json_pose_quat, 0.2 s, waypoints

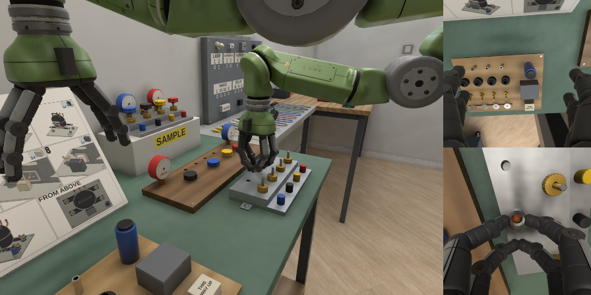R 451 -86 38, 0 0 -100, -100 9 0, 15, tips 18 -15 146, 18 16 146, -18 7 146, -18 -4 146. L 529 323 193, 0 0 -100, 0 -100 0, 126, tips 18 74 147, 18 -74 147, -18 -74 147, -18 74 147. Base. Camera 156 473 323, 55 -76 -35, -81 -59 0
{"right": {"position": [0.451, -0.086, 0.038], "rotation": [0.000, 0.676, -0.737, -0.001], "gripper": 0.015, "thumb": [0.018, -0.015, 0.146], "index": [0.018, 0.016, 0.146], "middle": [-0.018, 0.007, 0.146], "ring": [-0.018, -0.004, 0.146]}, "left": {"position": [0.529, 0.323, 0.193], "rotation": [0.000, -1.000, 0.000, 0.001], "gripper": 0.126, "thumb": [0.018, 0.074, 0.147], "index": [0.018, -0.074, 0.147], "middle": [-0.018, -0.074, 0.147], "ring": [-0.018, 0.074, 0.147]}, "base": [0.000, 0.000, 0.000]}

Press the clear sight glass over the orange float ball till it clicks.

{"right": {"position": [0.451, -0.086, 0.034], "gripper": 0.000, "thumb": [0.018, 0.022, 0.121], "index": [0.018, -0.033, 0.108], "middle": [-0.018, -0.040, 0.103], "ring": [-0.018, 0.042, 0.102]}, "left": {"rotation": [0.000, -1.000, 0.000, 0.000]}}
